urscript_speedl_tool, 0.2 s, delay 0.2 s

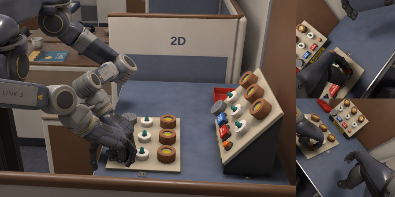R -94 568 746, 0 100 0, 96 0 27, 68, tips 15 5 124, 24 88 126, 6 88 126, -10 40 66, -22 39 59. L -88 664 921, -1 100 0, -91 -1 41, 12, tips 14 -32 124, 25 -58 125, 5 -60 125, -10 -43 56, -22 -42 51. Base. Camera 699, 0 46 89, 100 0 0

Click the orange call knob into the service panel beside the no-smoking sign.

speedl(in_tool([0.000, 0.000, 0.000, 0.00, 0.00, 0.00]), a=5) # right
rq_move(75) # right
set_thumb([0.000, 0.000, 0.000]) # right
set_index([0.000, 0.000, 0.000]) # right
set_middle([0.000, 0.000, 0.000]) # right
set_ring([0.000, 0.000, 0.000]) # right
set_little([0.000, 0.000, 0.000]) # right
speedl(in_tool([0.000, 0.000, 0.000, 0.00, 0.00, 0.00]), a=5) # left
rq_move(215) # left
set_thumb([-0.006, 0.058, 0.011]) # left
set_index([0.007, -0.033, 0.006]) # left
set_middle([0.000, -0.032, 0.006]) # left
set_ring([0.000, 0.000, 0.000]) # left
set_little([0.000, 0.000, 0.000]) # left
set_base([0.000, 0.000, 0.00])
